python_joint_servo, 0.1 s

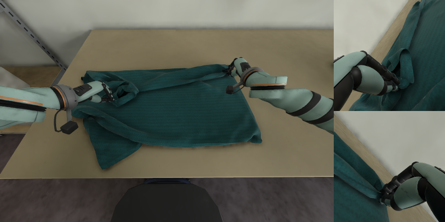R joints 54 75 -37 120 31 -67 92, 645 -270 25, 54 0 -84, 84 0 54, 0, tips 12 32 104, 18 41 105, 3 39 104. L joints 48 97 -28 143 64 -46 64, 486 200 42, 25 -16 -95, -81 51 -30, 0, tips 10 -36 105, 18 -40 105, 2 -41 107. Torso joints 92. Base. Head 0 40. Camera 255 0 363, 49 0 -87, 0 -100 0
right.servo_j([0.945, 1.309, -0.645, 2.099, 0.546, -1.165, 1.612])
right.gripper.move(0.000)
right.move_thumb(0.012, 0.032, 0.104)
right.move_index(0.018, 0.041, 0.105)
right.move_middle(0.003, 0.039, 0.104)
left.servo_j([0.834, 1.698, -0.491, 2.490, 1.116, -0.810, 1.120])
left.gripper.move(0.000)
left.move_thumb(0.010, -0.036, 0.105)
left.move_index(0.018, -0.040, 0.105)
left.move_middle(0.002, -0.041, 0.107)
torso.move(0.092)
base.move(0.000, 0.000, 0.000)
head.move(0.000, 0.698)

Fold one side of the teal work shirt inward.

right.servo_j([0.995, 1.313, -0.656, 2.073, 0.634, -1.176, 1.571])
right.move_thumb(0.017, 0.066, 0.084)
right.move_index(0.014, 0.018, 0.091)
right.move_middle(0.004, 0.029, 0.098)
left.servo_j([0.974, 1.614, -0.518, 2.448, 1.227, -1.014, 1.193])
left.move_thumb(0.018, -0.071, 0.084)
left.move_index(0.015, -0.018, 0.092)
left.move_middle(0.005, -0.026, 0.098)
